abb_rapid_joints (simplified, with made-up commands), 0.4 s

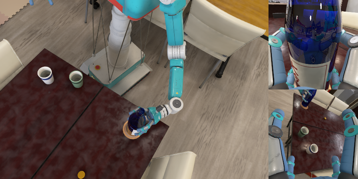R joints 42 44 -25 127 85 -60 87, 394 -53 1071, 16 90 -42, 97 -23 -12, 126, tips 0 -73 123, 72 0 123, 0 72 123, -72 0 123. L joints -4 24 36 77 -65 57 -139, 437 551 834, 95 -31 0, -22 -67 71, 95, tips 0 56 123, 53 0 123, 0 -53 123, -51 0 123. Torso joints 435. Camera 683 649 1737, -36 -22 -91, -72 69 12
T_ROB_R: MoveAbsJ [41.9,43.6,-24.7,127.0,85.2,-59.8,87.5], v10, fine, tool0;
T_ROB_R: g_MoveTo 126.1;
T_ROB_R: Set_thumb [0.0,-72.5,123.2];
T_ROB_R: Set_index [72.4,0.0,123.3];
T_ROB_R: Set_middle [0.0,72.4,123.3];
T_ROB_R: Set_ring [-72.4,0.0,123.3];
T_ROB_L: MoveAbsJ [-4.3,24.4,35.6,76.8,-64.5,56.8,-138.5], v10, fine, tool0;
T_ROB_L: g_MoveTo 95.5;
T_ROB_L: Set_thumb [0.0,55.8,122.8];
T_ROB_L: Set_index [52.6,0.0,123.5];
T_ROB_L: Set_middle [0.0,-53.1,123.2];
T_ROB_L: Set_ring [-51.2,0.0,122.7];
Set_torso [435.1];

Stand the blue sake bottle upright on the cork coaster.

T_ROB_R: MoveAbsJ [41.9,43.6,-24.6,127.1,85.2,-59.8,87.4], v10, fine, tool0;
T_ROB_L: MoveAbsJ [-4.1,24.4,35.5,76.0,-64.3,57.0,-138.7], v10, fine, tool0;
T_ROB_L: g_MoveTo 80.6;
T_ROB_L: Set_thumb [0.0,21.7,118.0];
T_ROB_L: Set_index [6.5,0.0,110.5];
T_ROB_L: Set_middle [0.0,-6.8,110.3];
T_ROB_L: Set_ring [-7.4,0.0,111.1];
